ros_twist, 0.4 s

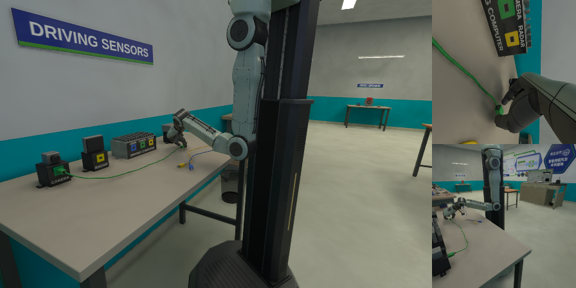R 133 -473 22, -60 -30 -74, 45 -89 0, 15, tips 20 33 149, 20 82 150, 8 52 90, -13 48 79. Base. Camera 601 628 351, -52 -81 -26, -85 53 3

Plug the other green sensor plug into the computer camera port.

twist: {linear: {x: -0.001, y: -0.002, z: -0.010}, angular: {x: 0.00, y: 0.00, z: 0.01}}
gripper: {position: 0.003}
thumb: {thumb_x: -0.001, thumb_y: 0.015, thumb_z: 0.000}
index: {index_x: 0.003, index_y: -0.015, index_z: 0.000}
middle: {middle_x: 0.000, middle_y: 0.000, middle_z: 0.000}
ring: {ring_x: 0.000, ring_y: 0.000, ring_z: 0.000}
cmd_vel: {linear: {x: 0.000, y: 0.000}, angular: {z: 0.000}}
